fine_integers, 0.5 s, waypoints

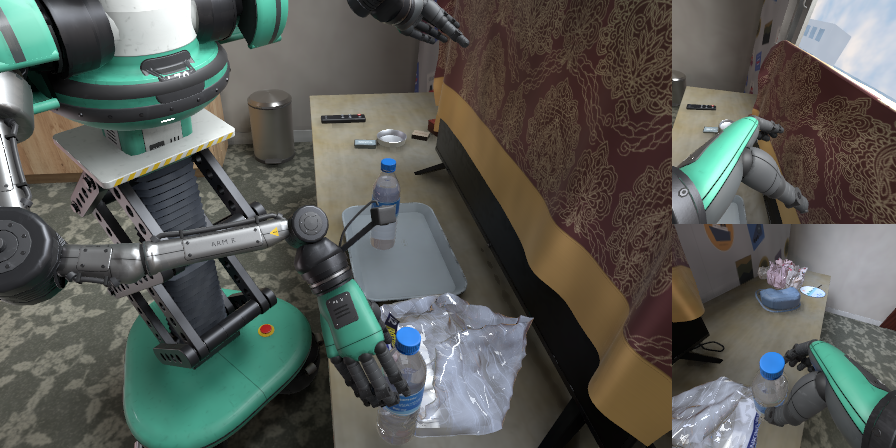R 600 -35 177, 32 36 -88, 74 -67 0, 74, tips 15 4 125, 21 91 126, 4 94 125, -13 94 121, -27 95 107. L 373 471 479, 67 53 -52, 62 -78 0, 96, tips 15 12 123, 21 -106 124, 4 -106 125, -13 -107 122, -28 -104 102. Camera 789 -371 695, -53 61 -60, 76 65 0
59976,-3452,17714,-26187,-11567,-6683,7370,1497,393,12468,2122,9096,12566,434,9429,12513,-1277,9444,12145,-2734,9465,10716,37326,47055,47865,-23509,-8200,-13256,9600,1503,1200,12308,2111,-10566,12424,398,-10619,12530,-1256,-10690,12154,-2816,-10437,10222

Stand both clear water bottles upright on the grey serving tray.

61154,-1971,14086,-26167,-11621,-6685,7768,1497,76,12412,2124,9275,12511,431,9359,12514,-1281,9415,12148,-2753,9498,10712,37322,47064,47865,-23507,-8198,-13261,9600,1501,1195,12310,2111,-10563,12425,398,-10616,12531,-1258,-10692,12153,-2816,-10436,10223
